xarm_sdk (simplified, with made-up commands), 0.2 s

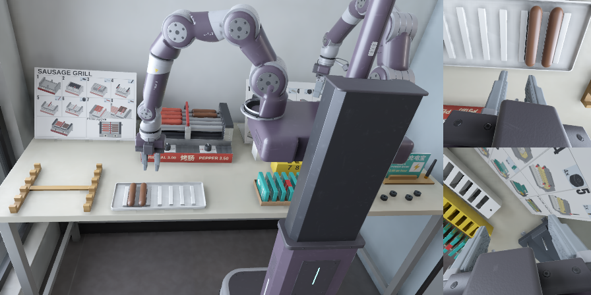R 494 -185 1101, 1 0 -100, 87 -50 1, 94. L 150 524 923, 0 -1 -100, 11 99 -1, 30. Base. Camera -786 457 1610, 83 -16 -53, -12 -99 10
right.set_servo_cartesian([493.8, -184.9, 1100.9, 179.7, -0.1, 60.0])
right.set_gripper_position(850)
left.set_servo_cartesian([150.3, 524.4, 923.1, -179.6, 0.1, 173.5])
left.set_gripper_position(273)
base.move(0.0, 0.0, 0.0)

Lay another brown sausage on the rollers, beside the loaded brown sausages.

left.set_servo_cartesian([120.2, 541.9, 910.0, -180.2, -0.2, 180.0])
